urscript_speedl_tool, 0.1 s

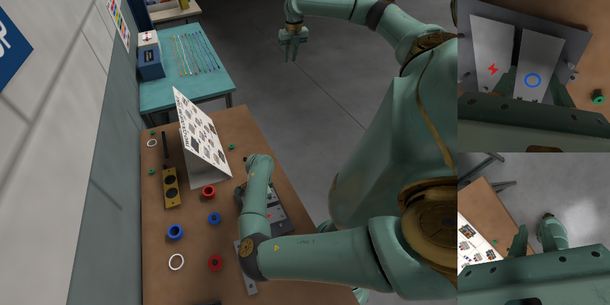R 231 485 948, 0 100 0, 100 0 6, 23. L 47 764 408, 1 100 0, -28 0 96, 60. Base. Camera 806, -7 76 65, 100 10 0

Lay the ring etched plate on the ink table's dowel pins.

speedl(in_tool([0.000, 0.000, 0.000, 0.00, 0.00, 0.00]), a=5) # right
rq_move(201) # right
speedl(in_tool([0.001, 0.002, 0.021, 0.00, 0.00, 0.00]), a=5) # left
rq_move(140) # left
set_base([0.000, 0.000, 0.00])
